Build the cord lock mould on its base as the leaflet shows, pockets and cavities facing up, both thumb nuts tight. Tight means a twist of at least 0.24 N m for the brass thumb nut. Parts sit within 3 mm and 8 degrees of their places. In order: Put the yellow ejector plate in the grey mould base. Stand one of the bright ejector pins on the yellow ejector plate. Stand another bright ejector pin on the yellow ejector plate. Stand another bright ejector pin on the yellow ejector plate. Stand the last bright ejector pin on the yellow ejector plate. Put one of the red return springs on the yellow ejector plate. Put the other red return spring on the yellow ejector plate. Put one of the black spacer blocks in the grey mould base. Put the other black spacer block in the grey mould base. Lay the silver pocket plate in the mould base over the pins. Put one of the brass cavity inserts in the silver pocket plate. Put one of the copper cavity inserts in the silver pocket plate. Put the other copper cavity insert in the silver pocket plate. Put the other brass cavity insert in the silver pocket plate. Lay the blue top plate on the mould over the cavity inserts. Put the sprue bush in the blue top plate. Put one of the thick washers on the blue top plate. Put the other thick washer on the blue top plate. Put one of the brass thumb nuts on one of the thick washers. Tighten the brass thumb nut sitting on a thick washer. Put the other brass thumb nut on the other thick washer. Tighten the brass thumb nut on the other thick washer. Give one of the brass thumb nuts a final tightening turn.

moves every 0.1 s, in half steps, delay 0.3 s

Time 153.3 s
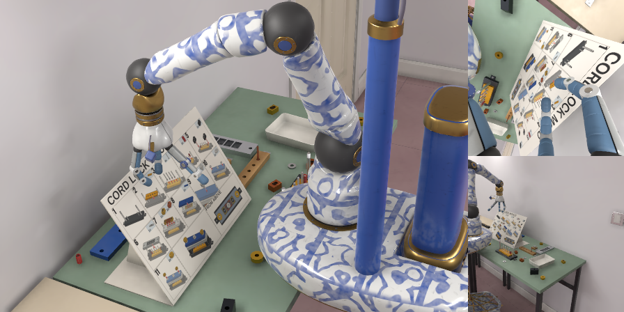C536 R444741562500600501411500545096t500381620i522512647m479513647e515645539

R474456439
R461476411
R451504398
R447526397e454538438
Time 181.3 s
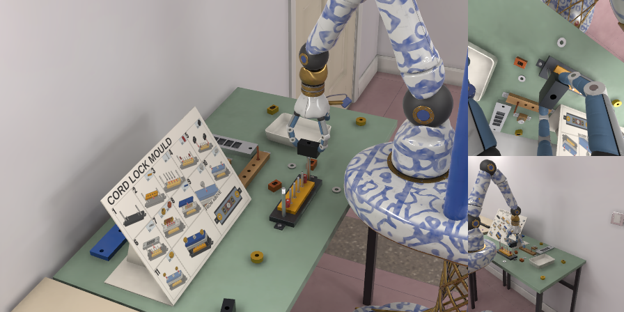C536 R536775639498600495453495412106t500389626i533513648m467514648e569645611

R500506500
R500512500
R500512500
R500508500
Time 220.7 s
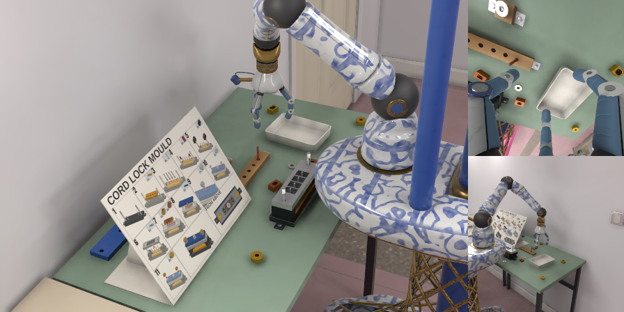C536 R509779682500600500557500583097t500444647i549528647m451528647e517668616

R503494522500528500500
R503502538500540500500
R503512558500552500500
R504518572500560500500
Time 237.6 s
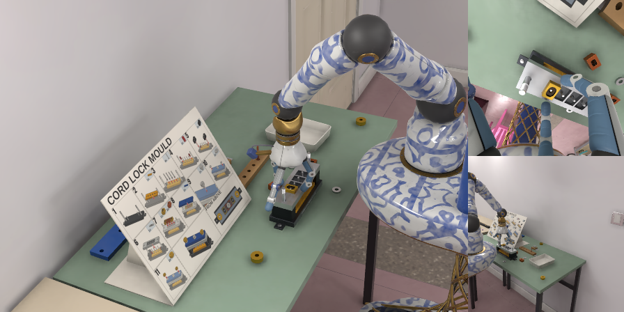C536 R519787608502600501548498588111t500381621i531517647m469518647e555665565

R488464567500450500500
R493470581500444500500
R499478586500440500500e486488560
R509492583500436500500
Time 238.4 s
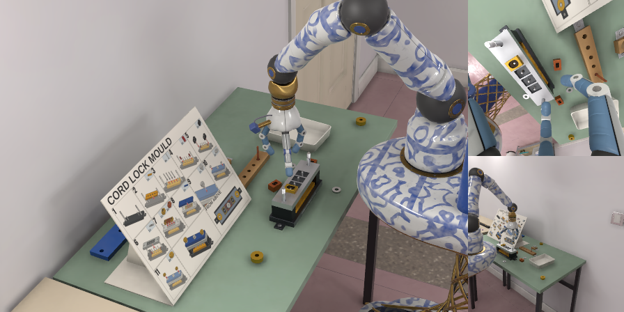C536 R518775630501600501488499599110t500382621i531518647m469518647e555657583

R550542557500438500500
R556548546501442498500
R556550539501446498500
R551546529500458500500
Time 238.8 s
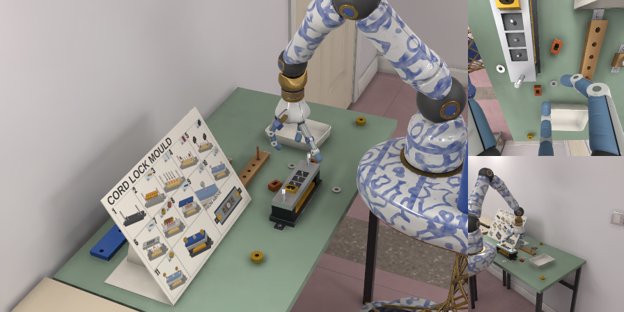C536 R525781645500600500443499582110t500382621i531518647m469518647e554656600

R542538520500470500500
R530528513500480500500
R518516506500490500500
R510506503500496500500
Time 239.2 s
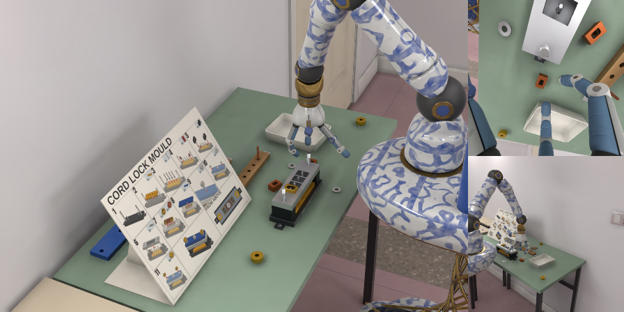C536 R537791654500600500417500555110t500382621i531518647m469518647e553658615

R503502500
Re495502494
hold
hold
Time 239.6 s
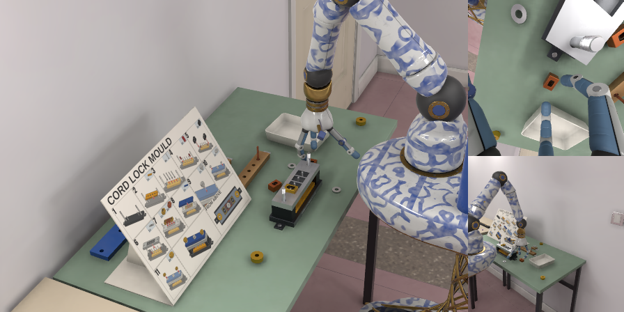C536 R541795655500600500411500546110t500382621i531518647m469518647e554659622

hold
R501506498
R501514496500498500500
R501522496
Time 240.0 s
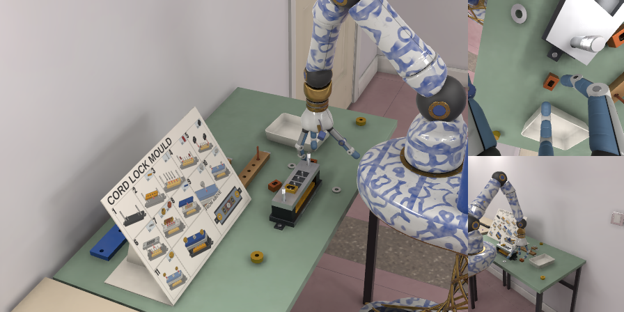C536 R541795655500600500411500546110t500382621i531518647m469518647e553659621

R501526498
R500526497
R501524498
R500518500
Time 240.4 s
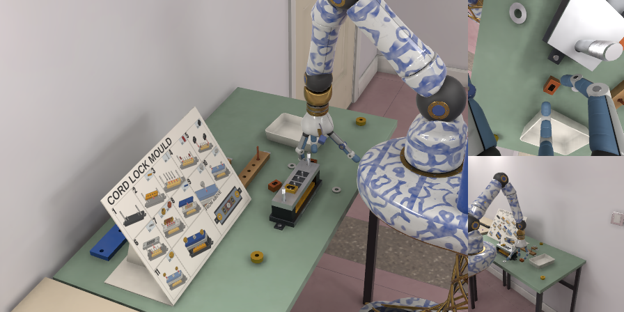C536 R541799655500600500411500546110t500382621i531518647m469518647e552661623

R500510500
hold
hold
hold
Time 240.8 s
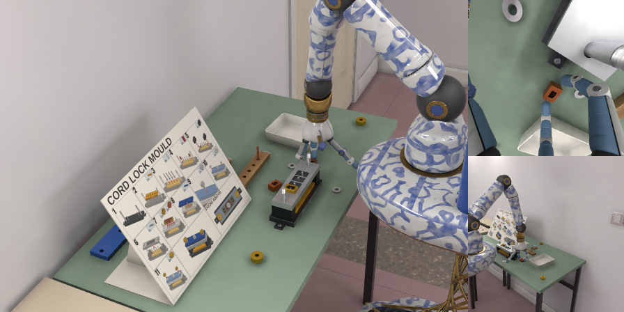C536 R541803655500600500411500546110t500382621i531518647m469518647e551664627

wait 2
Ri495497502m505497502
hold
Ri495497502
Ri494497501m505497501
Ri493497500m506496500
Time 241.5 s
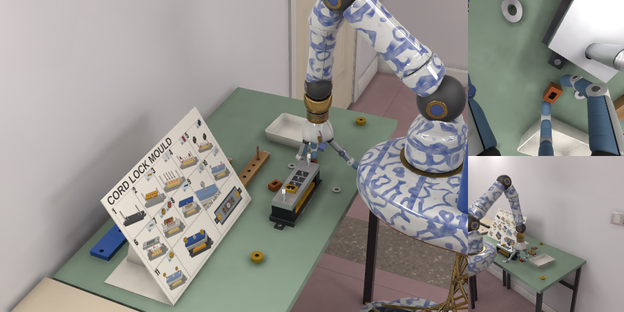C536 R541803654500600500411500546108t500382621i530517648m471517648e551664627

Ri492496500m507496500
Ri492495499m507496500
Ri491495498m508496499
Ri490496497m509496498
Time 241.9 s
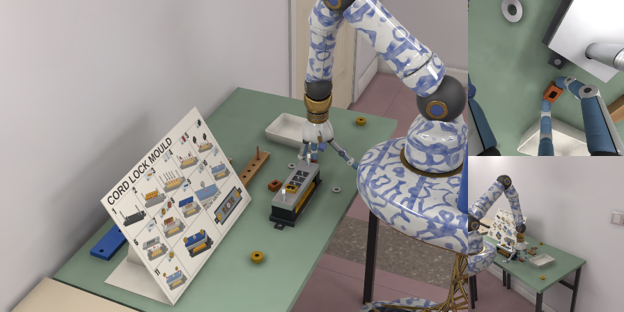C536 R541803654500600500411500546098t500382621i522513650m477513649e551664627

Rm509497498
Ri491499498
Rm509499498
R500498500
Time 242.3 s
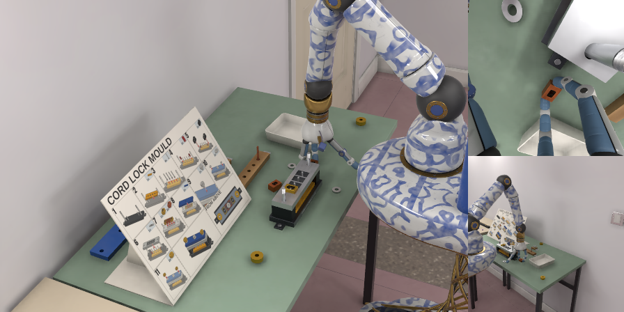C536 R541803654500600500411500546095t500382621i521509650m478510650e551664627

R500488500
R499476502500504500500
R494452498500510500500
R487432495500516500500
R468418485500530500500
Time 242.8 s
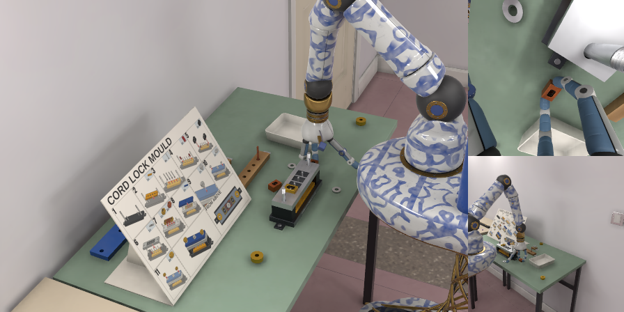C536 R541803654500600500411500546095t500382621i521509650m478510650e551664626

R450418476500544500500
R436438462498556499500
R431460451498566499500e486506418
R434476441500574500500
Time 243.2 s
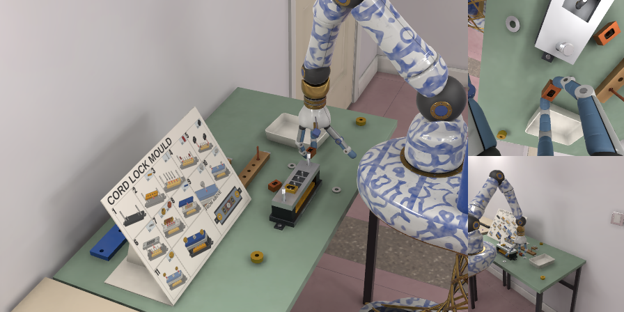C536 R537787653499600500420499561095t500382621i521509650m478511651e555655610

R445488431500576500500
R462494425500576500500
R475498422500578500500
R490500419499576502500
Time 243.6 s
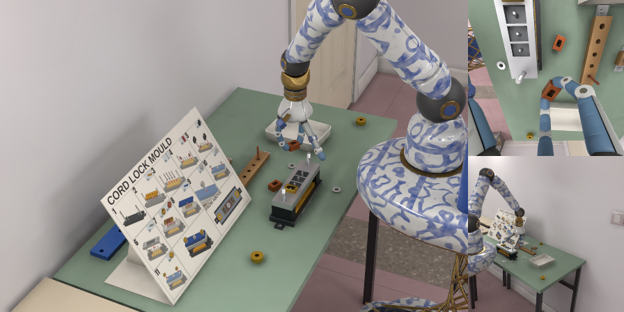C536 R524780643500600500453500588095t500382621i521509650m478511651e553657596

R502502420499574502500e520508429
R511500430500562500500
R514500440500548500500
R513500457499530502500
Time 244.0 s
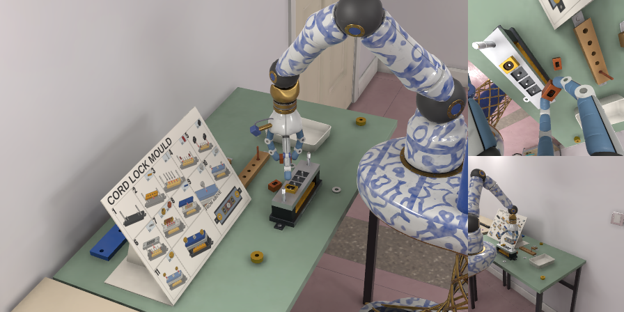C536 R518779627500600500508500600095t500382621i521509650m478511651e554659581

R511500476500516500500
R506500489498508499500
hold
hold
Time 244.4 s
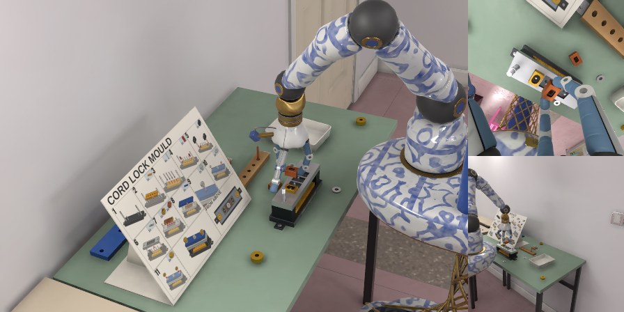C536 R521779614500600500543500590095t500382621i521509650m478511651e559659570

R500498500
hold
hold
hold
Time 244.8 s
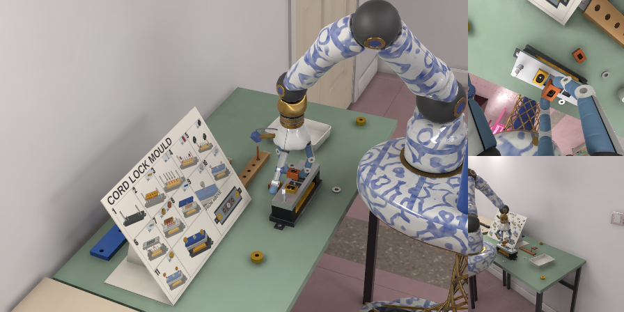C536 R521779613500600500546500589095t500382621i521509650m478511651e560659569

R502506501503498500500
R504514501503496500500
R504518501
R503516502501498498500
R502512501
R500510500
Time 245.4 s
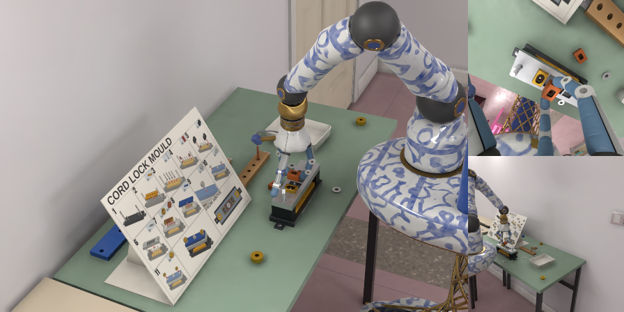C536 R522781613500600501545499589095t500382621i521509650m478511651e559660569

R500508500
R500508500
R500508500
hold
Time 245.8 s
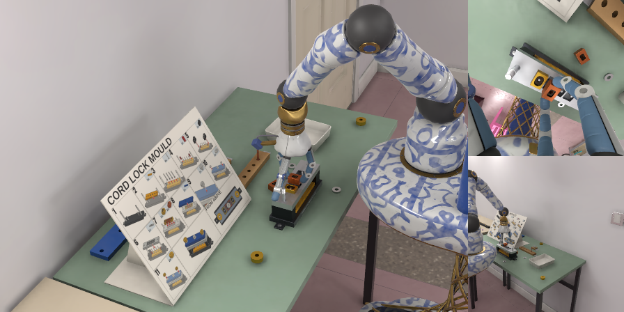C536 R522784613501600501544498590095t500382621i521509650m478511651e557662569

R502502501
hold
R500500500
hold
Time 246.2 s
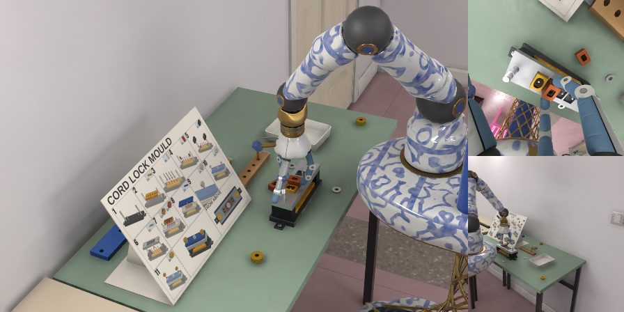C536 R522786613501600501544498590095t500382621i521509650m478511651e556662569

hold
hold
R500502500
R500506500
R500506500
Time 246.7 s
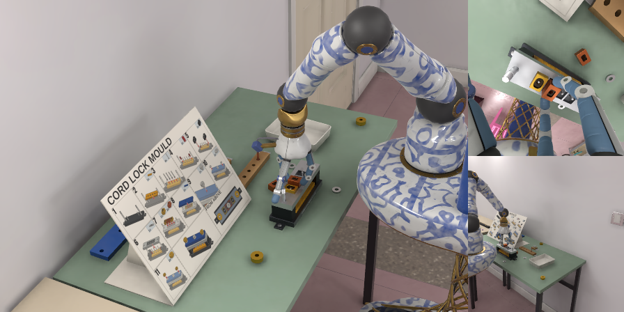C536 R522786613501600501544498590095t500382621i521509650m478511651e556662570

R500504500
R500502500
hold
hold
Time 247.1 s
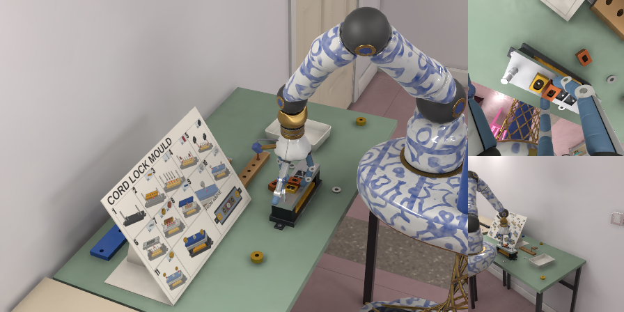C536 R522787613501600501544498590095t500382621i521510650m478511651e555663570

R502502501
R502504501
R500504500
hold
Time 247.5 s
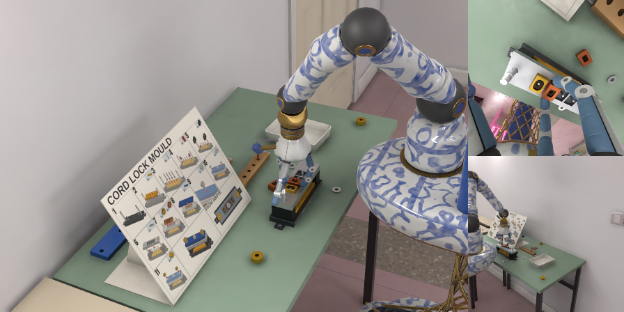C536 R522787613501600501544498590095t500382621i521510650m478511650e555663570

hold
Ri507504500m493504500
Ri506503500
Ri505503499
Ri507504500m491505501
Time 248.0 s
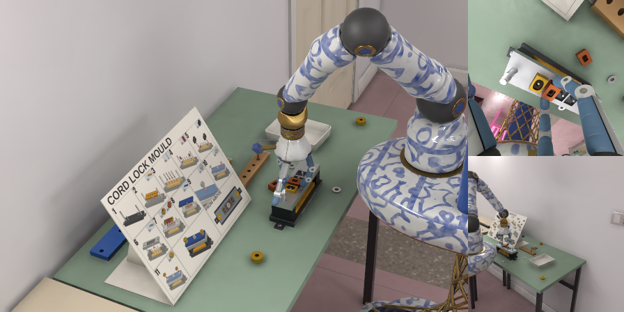C536 R522787613501600502544498590095t500382621i522509650m478510650e555663570

Ri509505501m489506502
Ri512507502m488507502
hold
Ri502501501m493504502
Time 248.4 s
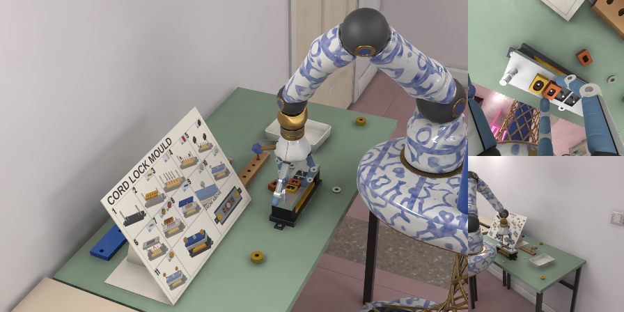C536 R522787613501600502544498590105t500382621i529514649m472513650e555663570

Ri496499499m501500500
R500500500i496500498m503500498
Ri499502498m501501498
Ri500502498m500502498
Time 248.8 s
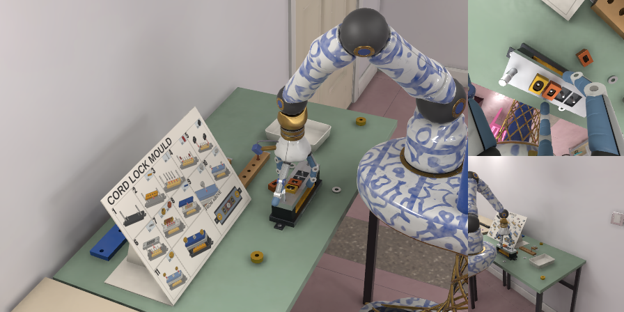C536 R522788613501600501544498590116t500382621i535518651m464518652e554663570

R500498500i499500498m501501498
R500488500m502500498
R502476501500498500500i498499498m502499498
R500464503500482500500m502499499
R498456503500462500500m501499499
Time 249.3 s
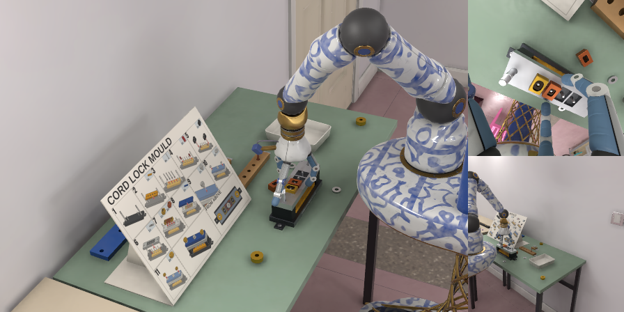C536 R522787613501600501544498590113t500382621i532518648m467519648e555663570

R495454509500440500500e529468518
R495462513500422500500e525470527
R489474517500410500500
R487482520500402500500
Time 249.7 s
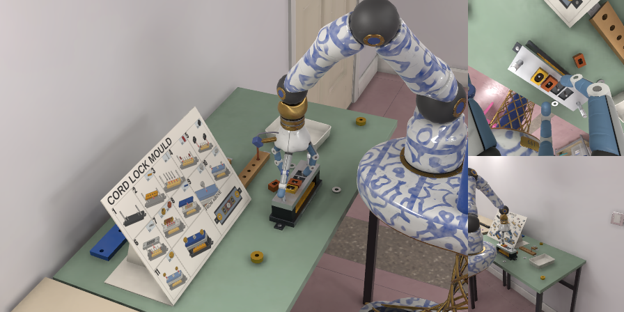C536 R522778614500600501519499598110t500382621i531517646m469518647e561657572

R488488521500402500500
R490492520502402501500
R490496520500402500500
R488498521501402498500e494496533
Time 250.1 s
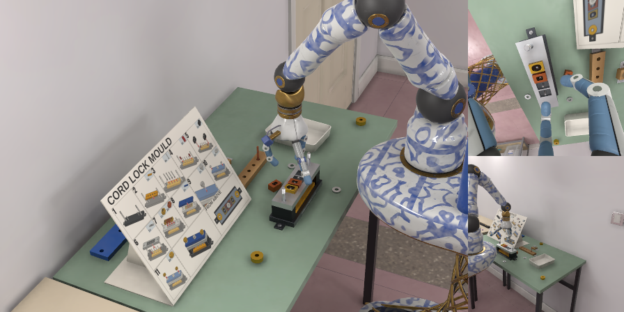C536 R519774618499600501451499587110t500382621i531517646m469518647e563652582

R488498521500402500500e493498532
R487500520500402500500e496498535
R488502521500400500500e493500538
R488504521500402500500
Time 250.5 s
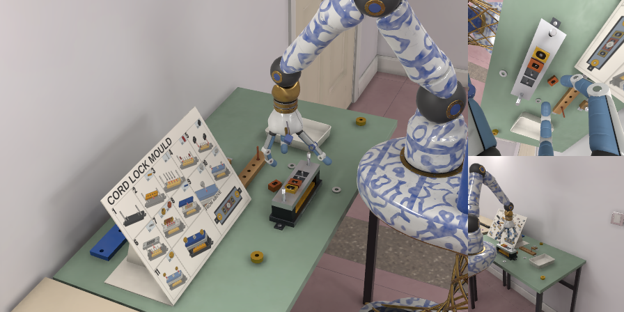C536 R517774622499600501409499541110t500382621i531517646m469518647e563651588

R487504520500402500500
R490506520503402500500
R490508520502404501500
R490508520500402500500
